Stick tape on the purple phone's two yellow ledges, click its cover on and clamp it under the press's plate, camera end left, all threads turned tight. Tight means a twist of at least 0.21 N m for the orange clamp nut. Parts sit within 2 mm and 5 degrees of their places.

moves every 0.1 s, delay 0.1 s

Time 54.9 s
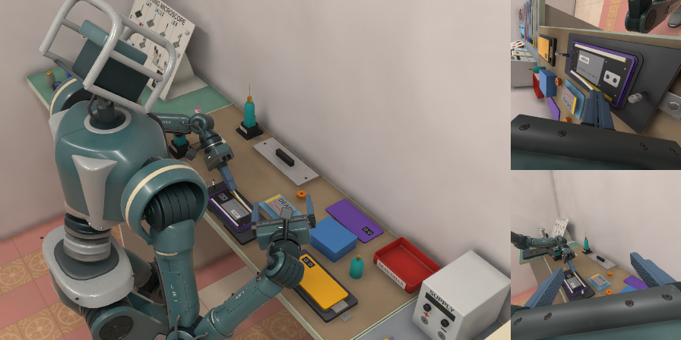C540 R516731502500507600598480501110e465782445 L486791579544564438462576552000e388762629

hold
hold
L500499500
hold
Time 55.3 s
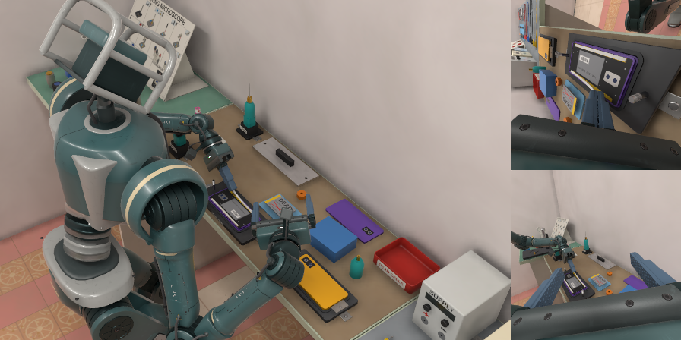C540 R516731502500507600598480501110e465782445 L486791579544564438462576552000e388762629

hold
hold
L500500501500501500500
L499500502
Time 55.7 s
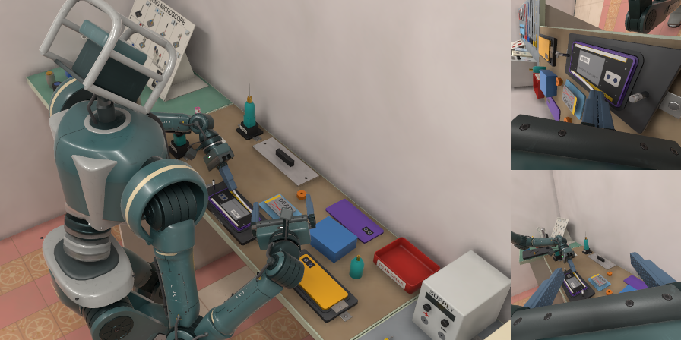C540 R516731502500507600598480501110e465782445 L486791579544564437463576552000e388762629

hold
hold
hold
L500500500500500500514
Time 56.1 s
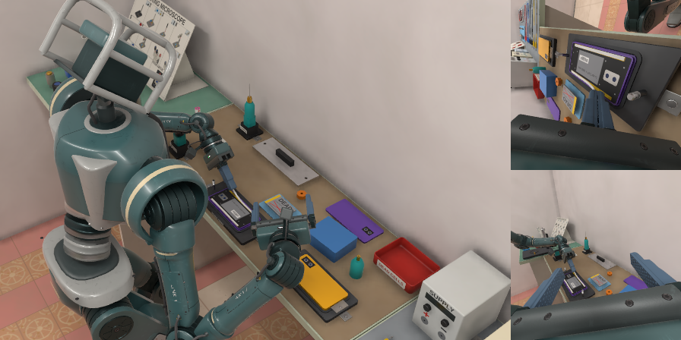C540 R516731502500507600598480501110e465782445 L485791580544564437463576553000e388762629

hold
hold
hold
L500500500
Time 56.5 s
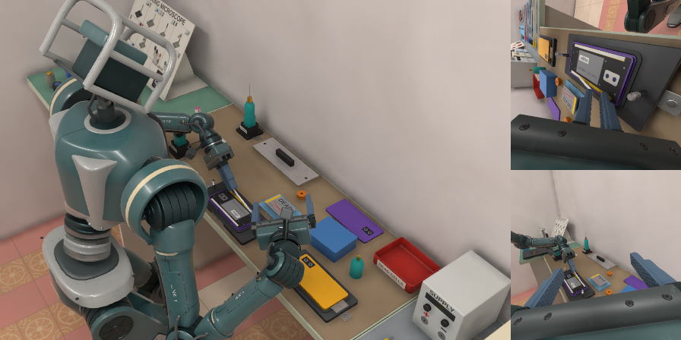C540 R516731502500507600598480501110e465782445 L485791580544564437463576553014e388762629

hold
L499498502
L496494506
L493490509
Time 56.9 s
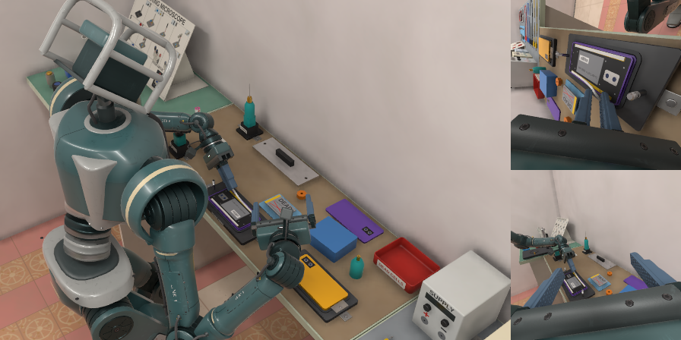C540 R516731502500507600598480501110e465782445 L485790581544564437463577552014e387761630

L493490510
L495493507
hold
L499499501
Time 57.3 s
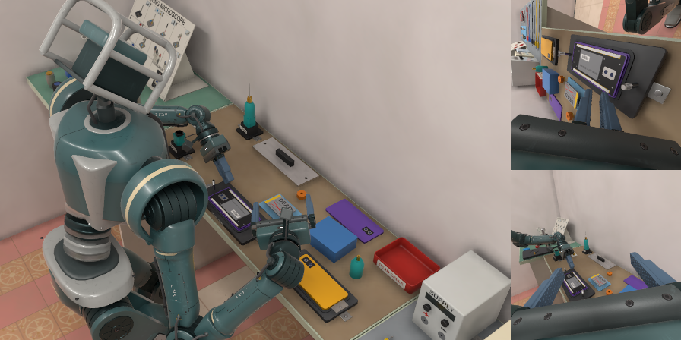C540 R516731502500507600598480501110e465782445 L483787584544564437463576553014e385759631

L500500500
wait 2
L500489500500499501500
L500480499500498502513
L499481499500494507500
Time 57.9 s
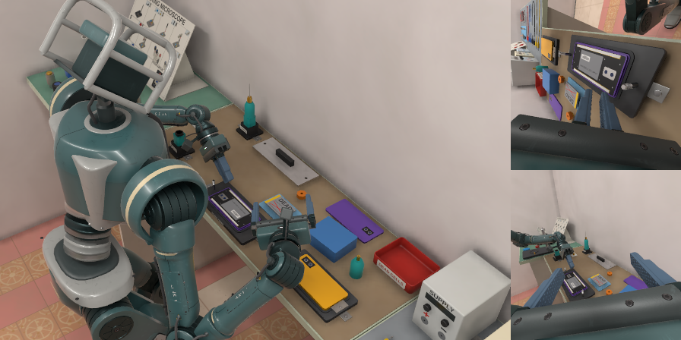C540 R516731502500507600598480501110e465782445 L483784584544565438462576552014e385757632

L499490498501490512528
L499497497501487516500
L498500496501484519519
L498502496502481521500
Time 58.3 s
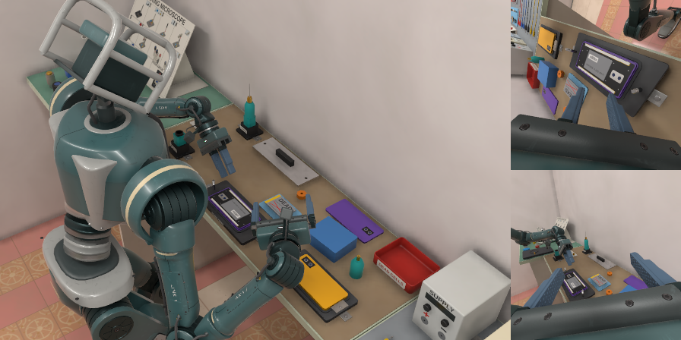C540 R516731502500507600598480501110e465782445 L482780583540573445440566545046e391755634

L498502495503479521500
L497502495503477521500
L497502496503476520500
L497502496504476519500e526503494
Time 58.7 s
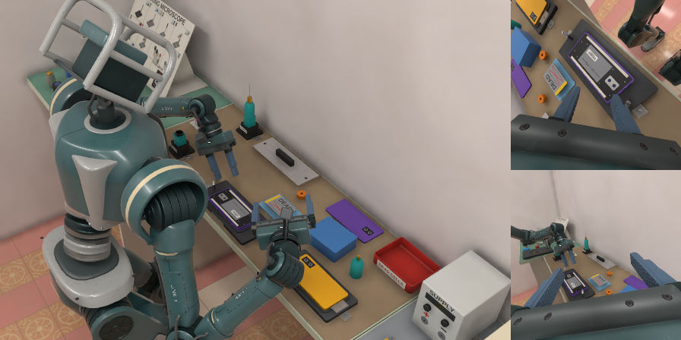C540 R516731502500507600598480501110e465782445 L481781581530586460412542524052e400755634

L497502496505475518500e527503492
L497501496506474517500e528502492
L497501496507474515500e528501491
L497501496508474514500e528495494
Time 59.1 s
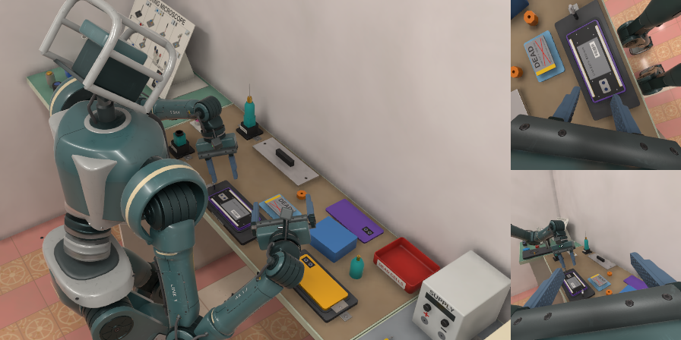C540 R516731502500507600598480501110e465783445 L480781579519595476402517491052e412756630

L497501496508474513500e528483500
L497501496508476511500e527477503
L497501497508478509500e524477503
L498504498507482507500e519482501
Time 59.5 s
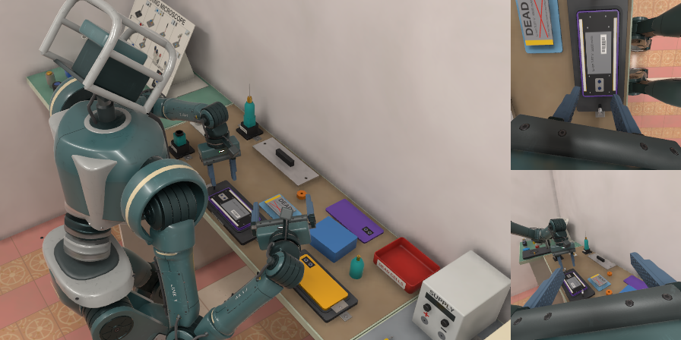C540 R516731502500507600598480501110e465782445 L478782577507599493409503458052e423748631

L498508498505486506500e514486500
L499515498503491504500e508490501
L500518499e502493503
L500513500e499497502
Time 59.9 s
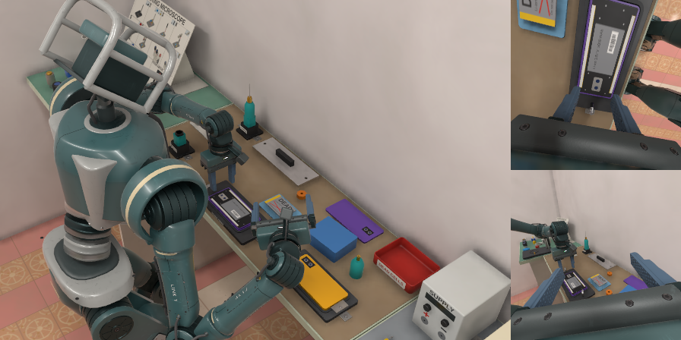C540 R516731502500507600598480501110e465782445 L478787577500600500418500442052e427743631

hold
hold
hold
L499505500
L499509500
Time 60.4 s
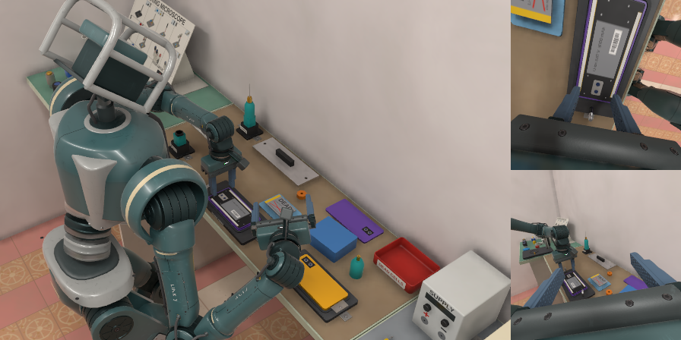C540 R516731502500507600598480501110e464782445 L478789577500600500418500442052e427743631

L499511499499500500500
L500512499
L500516500
L500518500
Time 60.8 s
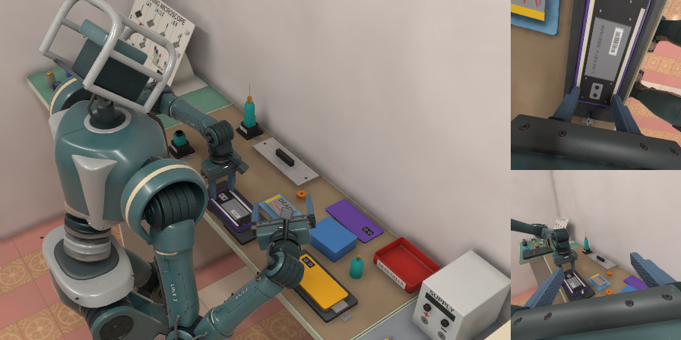C540 R516731502500507600598480501110e464782445 L477794577500600499418500442052e425746631

L499512500
L499511500
L499504500
L501496499
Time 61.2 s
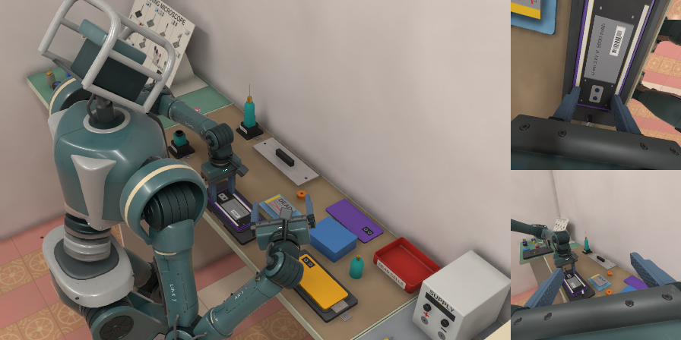C540 R516731502500507600598479501110e464782445 L477795576500600499418500442052e425746631

L506495491
L512497484
L509507487
L504515495
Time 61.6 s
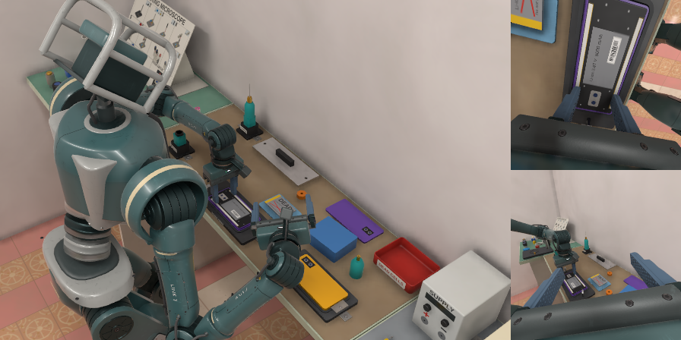C540 R516731502500507600598480501110e465782445 L481794572500600499418500442052e430746627

L500512499
L500511499
L500504499
L501496498
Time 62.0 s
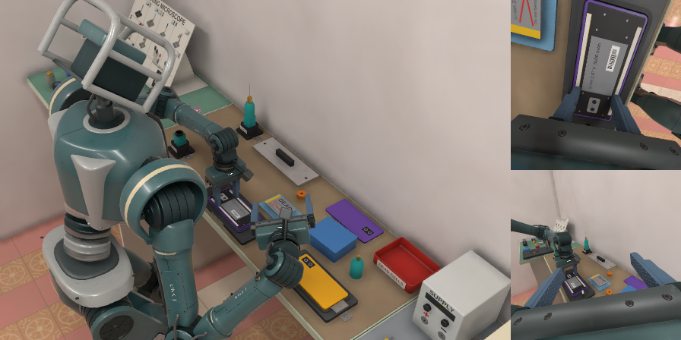C540 R516731502500507600598479501110e464782445 L481795572500600500418500442052e430746627

L507495490
L512497484
L509507487
L503515495
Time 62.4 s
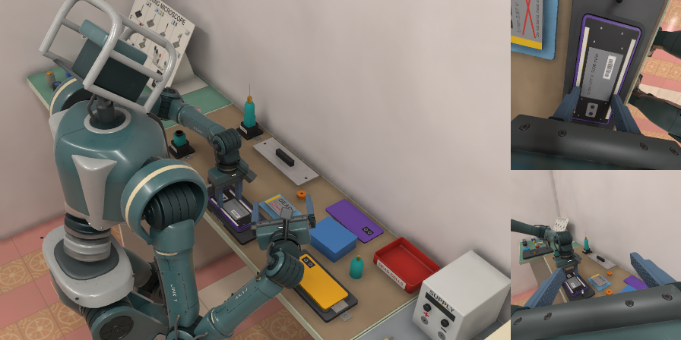C540 R516731502500507600598480501110e465782445 L484794567500600499418500442052e435747623

L500513500
L499511500
L499504500
L500496499
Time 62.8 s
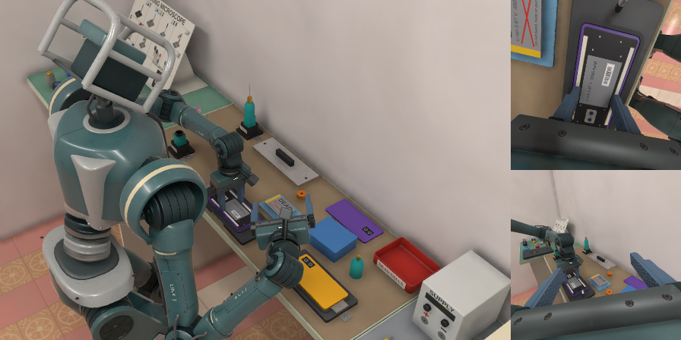C540 R516731502500507600598479501110e464782445 L484795567500600500418500442052e435747623

L506494491
L511497484
L509508487
L504515495
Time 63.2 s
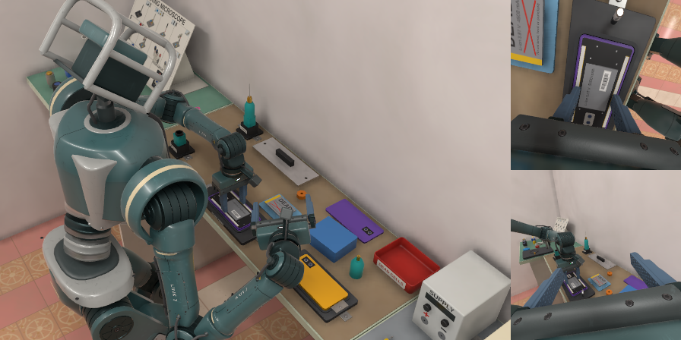C540 R516731502500507600598480501110e465782445 L487794562500600499418500442052e439747620

L500512500
L500511500
L500504500
L501496499
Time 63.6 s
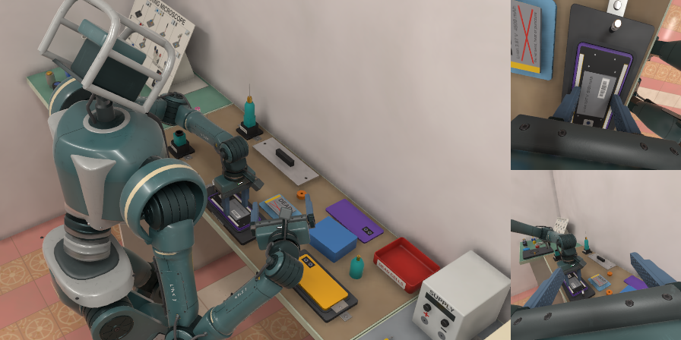C540 R516731502500507600598479501110e464782445 L488795562500600499418500442052e439747619

L507494491
L512497484
L509508487
L504515495
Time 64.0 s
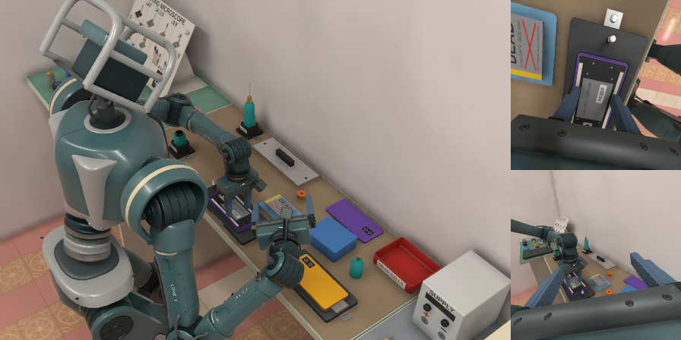C540 R516731502500507600598480501110e465782445 L491794558500600499418500442052e443747615

L500512500
L500511500
L500503500
L501496499
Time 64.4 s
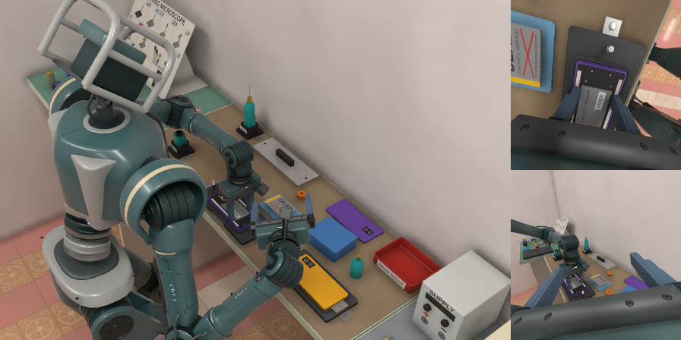C540 R516731502500507600598479501110e464782445 L491795557500600500418500442052e443747615

L507494491
L512496483
L509508487
L503516495
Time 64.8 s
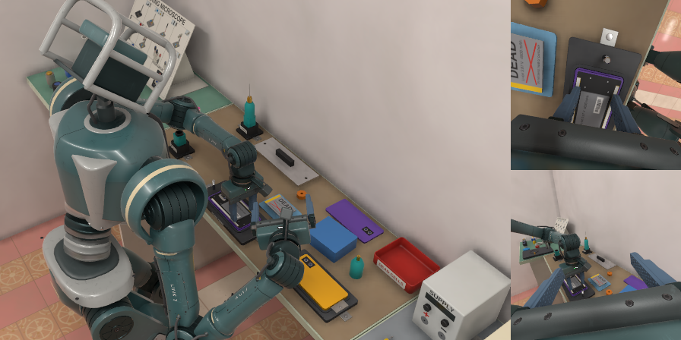C540 R516731502500507600598480501110e465782445 L494794553500600499418500442052e447746611

L500512500
L500511500
L500503500500499500500
L500496500
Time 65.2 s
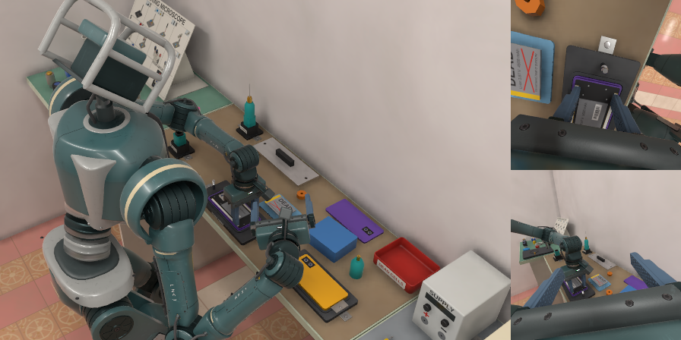C540 R516731502500507600598479501110e464782445 L494795552500600499418499442052e447746611

L500494500
hold
hold
L500500501
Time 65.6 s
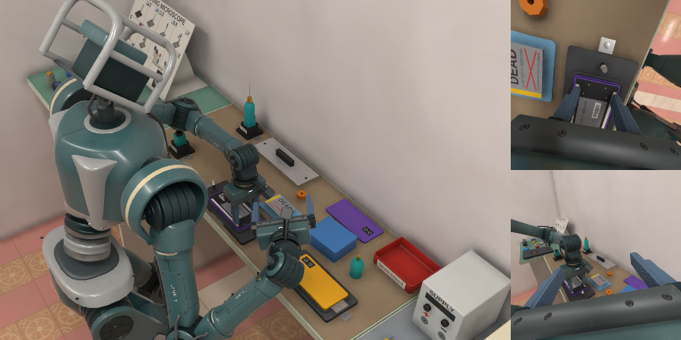C540 R516731502500507600598480501110e465782445 L494793552500600499419500442052e447746611

hold
hold
R507505505497503501497 L497492504498500499494e495502506
R515511510494507503492 L493484509495500497471
R523516515491511504500 L487482517491500494500
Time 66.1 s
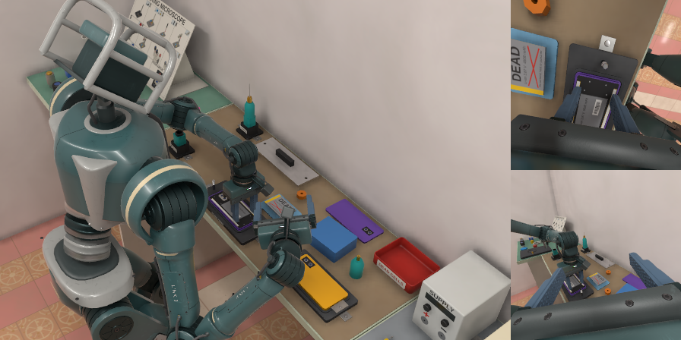C540 R519733504505511599598482497102e466782445 L493790554502600496419499442040e445746614

R529520518488514505493 L482484525488500491466
R535525522486517507500 L477484532484500488500
R540528524485520509496 L474482536481501486478
R540528524486523509500e522496503 L472481538480501486500
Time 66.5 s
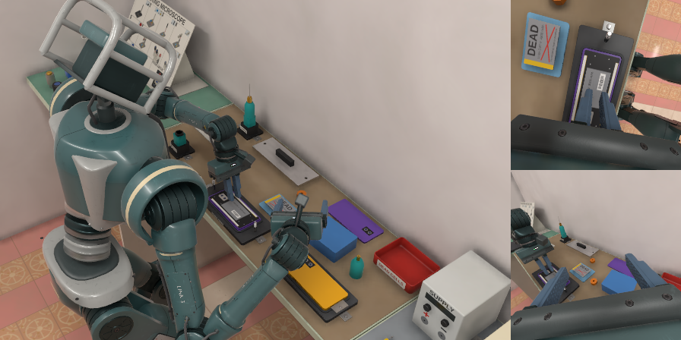C540 R534743513525531592597489477091e471780442 L484783567519595474418500442004e421747632

R537525523487525509500e522499511 L471480539480500486500
R533522521490526509500e521501518 L471481538480500486500
R530520519492526508500e520503524 L472481537480501487500
R527519517494526508500 L476483533483501489500
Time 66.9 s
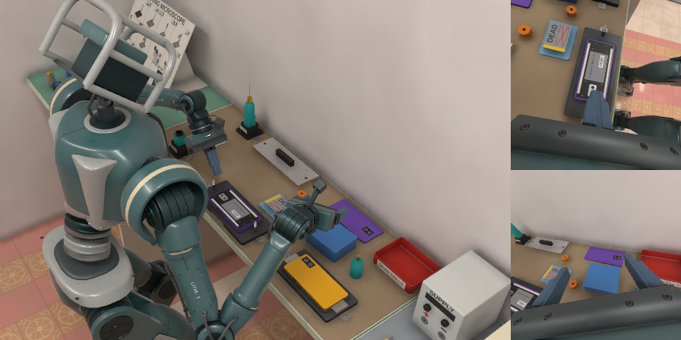C540 R548753523550549572584495445091e481780449 L472774583536577448418500443000e383741641

R524517516496526508500 L481486529486500490500
R518513513497523506500 L488490519490500493500
R514510511497519505500 L492494512494500496500
R512507510498516504500e526488498 L495496508496500497500
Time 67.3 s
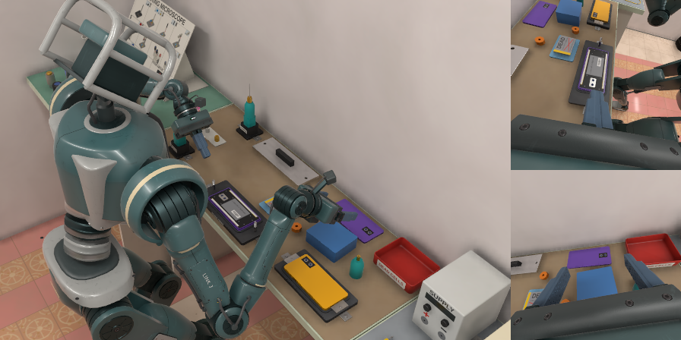C540 R556759529565557550561499421091e486782462 L466769592544564437418500443000e368734640

R511506512499515503500e551462463 L496497506497500498500
R510508510499515503500e564442453
R510510507499516504500e558440471
R511511506499517504500e547448494
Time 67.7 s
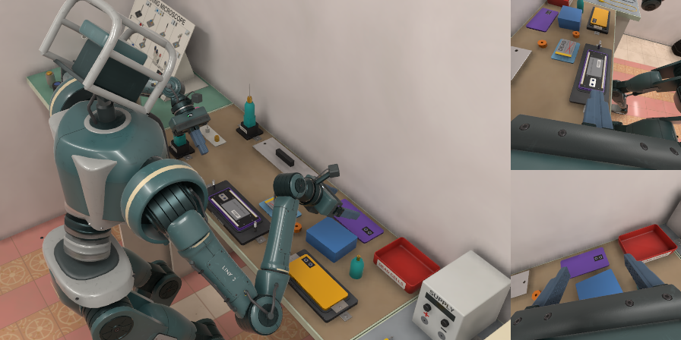C540 R561763533571562533542500409091e509762449 L465768594545561435418500443000e366733640

R512512509499520504500e540457514
R512513511500523505500e533468531
R511513514500526504500e526478543
R509514516500528504500e518486551
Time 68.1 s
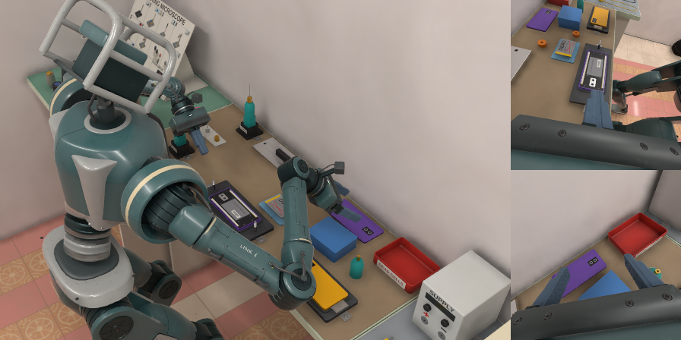C540 R566768537575566507509501400091e523748460 L465768594545562435418500443000e366733640

R507515516500530503500e512490555
R506516516500530503500e508488554
R504516516500529502500e504486552
R503515515501529501500e501484550
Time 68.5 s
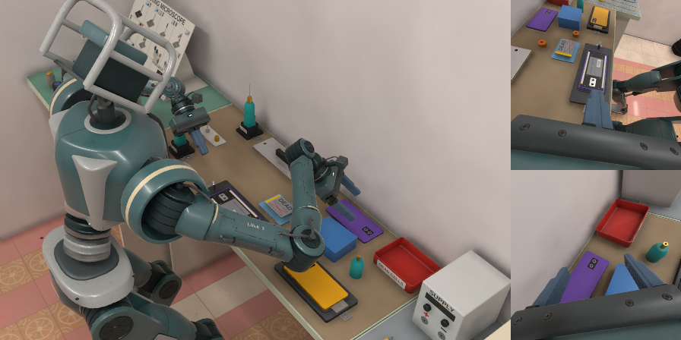C540 R569775544568569475466500406091e527743483 L465768594545562436418500443000e366733640

R502516513501528501500e497485548
R501516512501527501500e493487546
R499514511501524501500e490489542
R499512509501520501500e489491537
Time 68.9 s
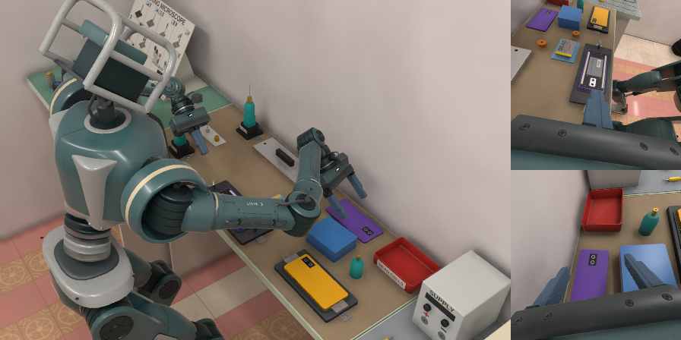C540 R569781550552570451432500427091e525737503 L465768594545562435418500443000e366733640

R499510507501515501500e489493528
R499507505500511500500e490495522
R500504503500506500500
hold
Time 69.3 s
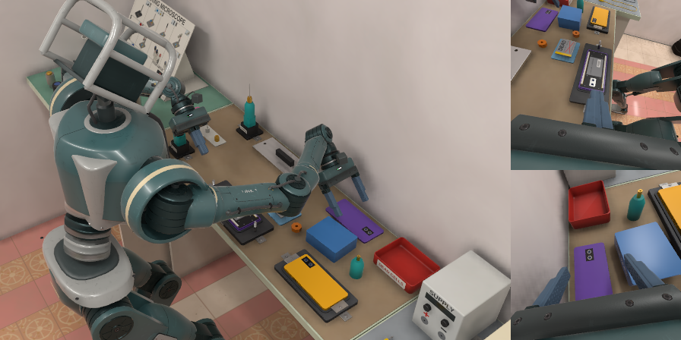C540 R569784552543570443420500440091e521735513 L465768594545562435418500443000e366733640

hold
hold
hold
hold
R500500499 L499501500
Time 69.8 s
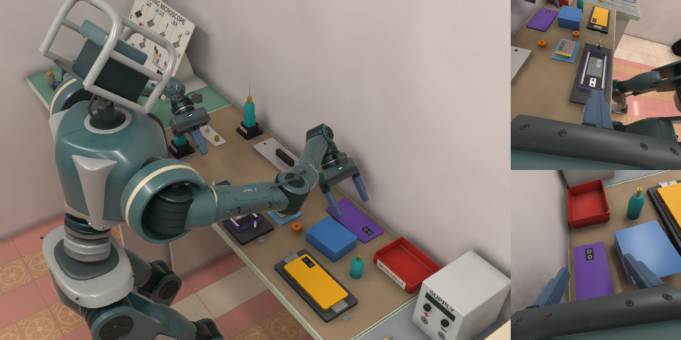C540 R569784552543571443420500440091e521735513 L465768594545562435418500443000e366733640

hold
hold
hold
R503508502
R506515504e494497510
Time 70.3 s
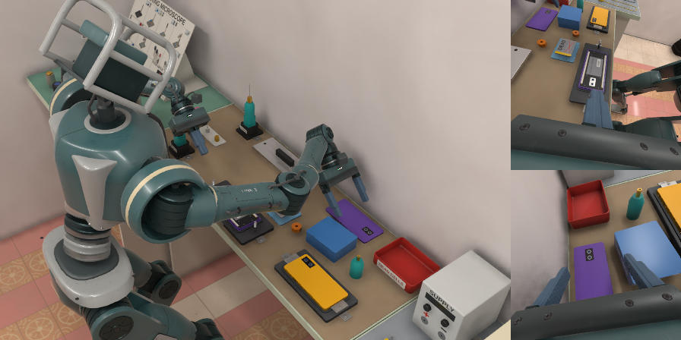C540 R569784552543571443420500440091e520735513 L465769594545562435418500443000e365733640

R506519505501499500500e494497513
R506518505501499500500e492498513
R504518503
R503516502
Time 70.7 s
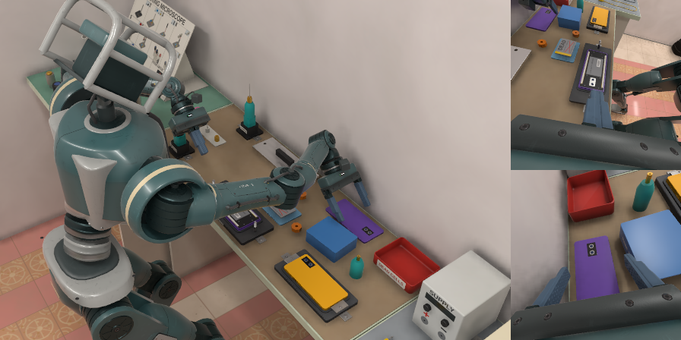C540 R572792554543571444421500439091e517735519 L465768594545562436418500443000e365733640

R501515501
R500513500
R500507501
hold
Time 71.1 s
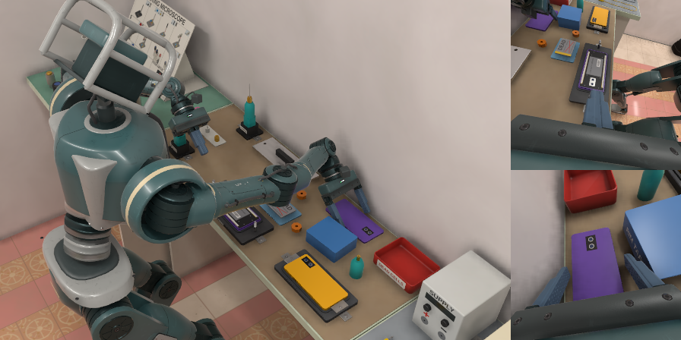C540 R572798554543571444421500439091e514737522 L465769594545562435418500443000e365733640

hold
R500500500500500500497
hold
R500500500500500500497
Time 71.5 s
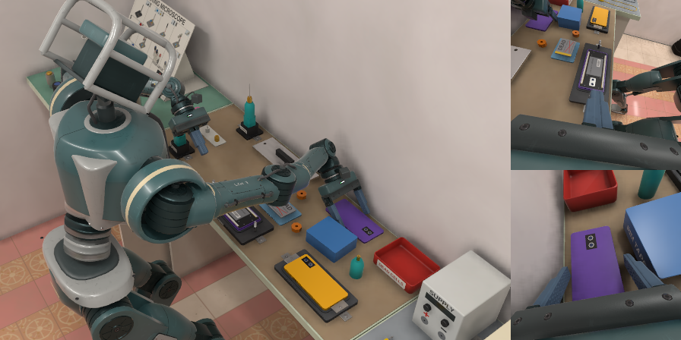C540 R572798554543571444421500439088e514737522 L465768594545562435418500443000e365733640

R500500500500500500497
R500500500500500500497
R500500500500500500497
R500500500500500500497
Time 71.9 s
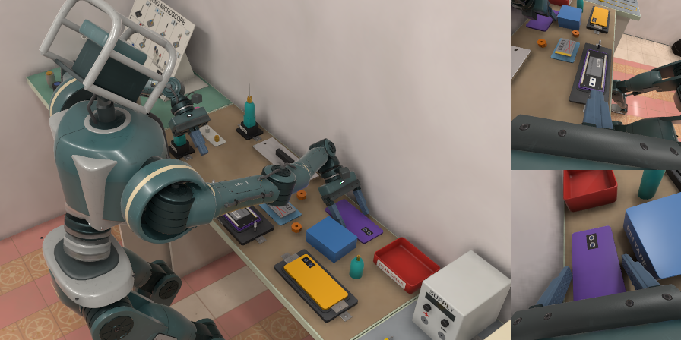C540 R572798554543571444421500439082e514737522 L465769594545562435418500443000e365733640

R500500500500500500497
R500500500500500500497
R500500500500500500497
hold
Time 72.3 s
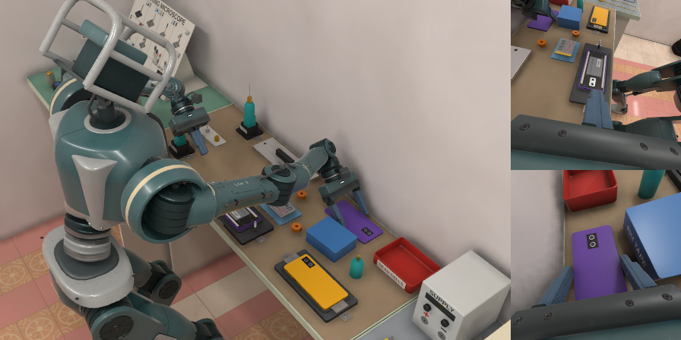C540 R572798554543571444421500439078e514737522 L465769594545562435418500443000e365733640

R500500500500500500497
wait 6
R499493500
R498485499
R499481498
R499484498
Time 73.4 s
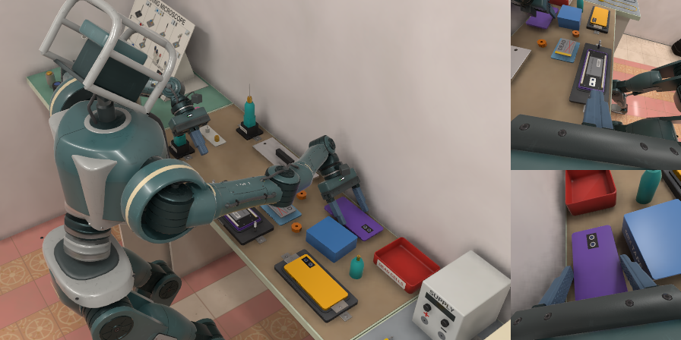C540 R572793554543571444421500439078e517735519 L465768594545562435418500443000e365733640

R499491499
R499496500
hold
R500500500
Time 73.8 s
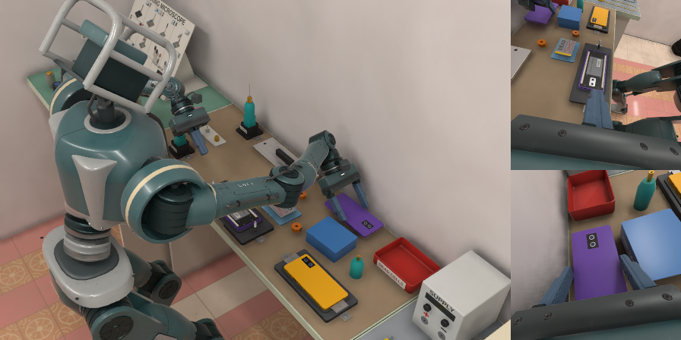C540 R572791553543571444421500439078e518734517 L465769594545562435418500443000e365733640

R500498500
R500488500
R500477500500499500500
R495474502500492500500e516482482
R489478503500485500500e520478476
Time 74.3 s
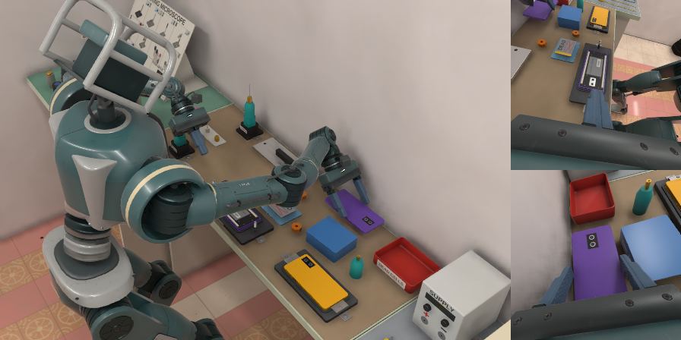C540 R571784554544571445422500438078e522729514 L465769594545562435418500443000e365733640

R484487503500479500500e519480472
R480495504500476500500e515486474
R478500505500474500500e512490475
R477500505500473501500
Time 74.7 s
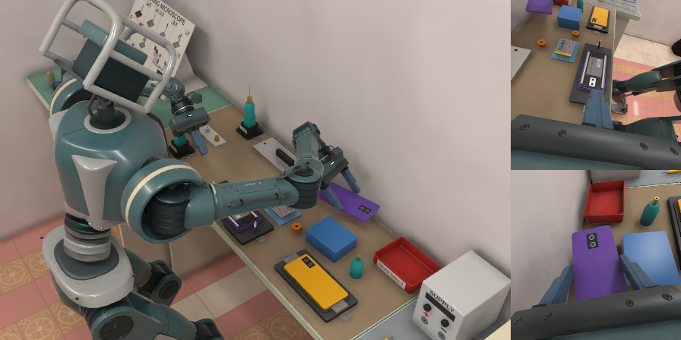C540 R564780555559571462446501416078e529723502 L465768594545562435418500443000e365733640

R477500506499473501500
R477500506500473500500
R476501506500473500500
R476500506500473500500
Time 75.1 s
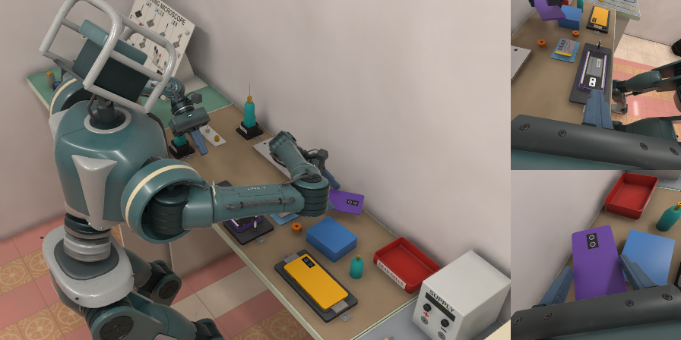C540 R554780558570571488483500401078e532720492 L465769594545562435418500443000e365733640

R475500507500473500500
R475500507500473500500
R475500506500473500500
R474500506500473500500e503492481
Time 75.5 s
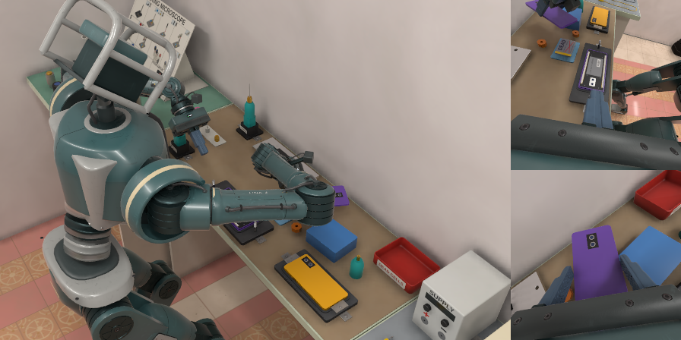C540 R543780560569571517523500403078e534718484 L465769594545562435418500443000e365733640

R474500506499473500500
R473500506499473500500
R473501505500473500500
R472501504500473501500
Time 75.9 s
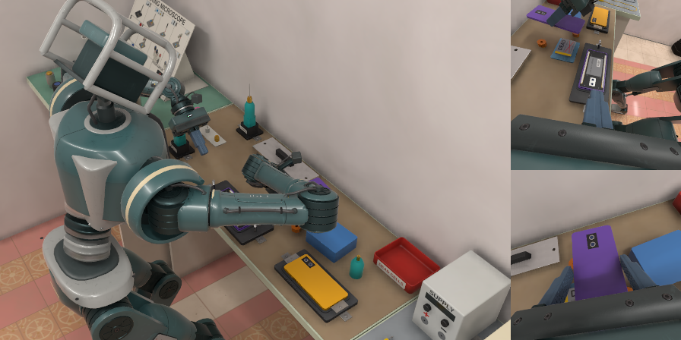C540 R532780563557571542560500420078e534716476 L465768594545562435418500443000e365733640

R472500504500473500500
R472500505500473500500
R472500504500473500500
R471500503500473500500
